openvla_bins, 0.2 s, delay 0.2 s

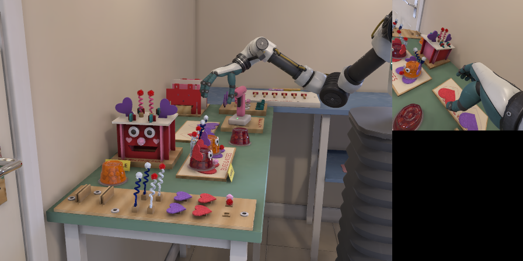R 75 -118 1487, -23 97 2, -93 -22 -31, 76, tips 15 1 124, 21 92 126, 4 92 125, -12 93 121, -28 94 107. Base. Camera 434, 0 -96 -27

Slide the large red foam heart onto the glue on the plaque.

115 159 131 155 130 150 202 128 128 128 128 128 128 128 128 128 128 128 128 128 128 128 128 128 128
